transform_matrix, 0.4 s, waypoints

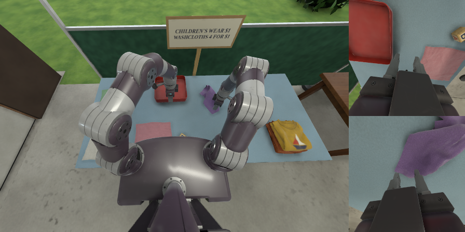R 439 -324 66, 1 0 -100, 91 -41 1, 40. L 447 7 183, 0 0 -100, -100 4 0, 40. Base. Camera 2 -3 847, 42 -1 -91, -3 -100 0
right matrix: 0.414 0.910 0.009 0.439 0.910 -0.414 -0.003 -0.324 0.001 0.009 -1.000 0.066; gripper: 0.040
left matrix: -0.043 -0.999 0.004 0.447 -0.999 0.043 0.002 0.007 -0.003 -0.004 -1.000 0.183; gripper: 0.040
base: 0.000 0.000 0.000

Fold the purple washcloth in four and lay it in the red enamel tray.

right matrix: 0.291 0.957 0.026 0.432 0.957 -0.290 -0.011 -0.317 -0.003 0.028 -1.000 0.016
left matrix: -0.043 -0.999 0.004 0.447 -0.999 0.043 0.002 0.007 -0.002 -0.004 -1.000 0.183
